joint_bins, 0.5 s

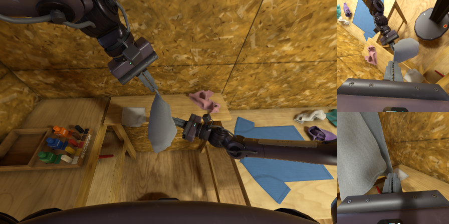R joints 64 56 -114 109 30 14 60, 473 -16 1144, 44 90 -5, 90 -44 0, 2. L joints 147 39 -121 115 -47 41 29, 437 47 1372, 8 -41 -91, -46 79 -40, 2. Torso joints 931. Base. Head 0 52. Camera 131 -1 1635, 62 0 -79, 0 -100 0

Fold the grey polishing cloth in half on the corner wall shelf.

142 139 126 139 108 120 123 0 129 133 124 137 134 112 107 1 128 128 128 128 128 128
